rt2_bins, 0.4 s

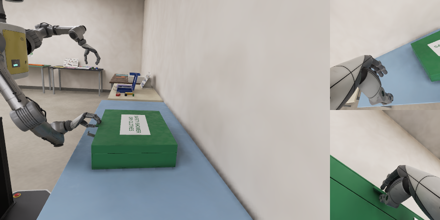R 540 -33 127, 94 1 -35, 35 1 94, 13, tips 16 37 134, 25 66 135, 6 66 135, -11 66 132. L 430 447 463, 0 -1 -100, -94 -34 0, 59, tips 12 -13 134, 25 -88 135, 7 -89 135, -11 -89 131. Base. Camera 709 -1222 557, 19 95 -26, 98 -18 8

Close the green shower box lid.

0 115 127 128 128 128 128 219 127 124 128 128 131 127 128 131 128 128 131 128 128 128 128 128 128 128 111 128 128 128 128 128 128 128 128 128 128 128 128 128 128 128
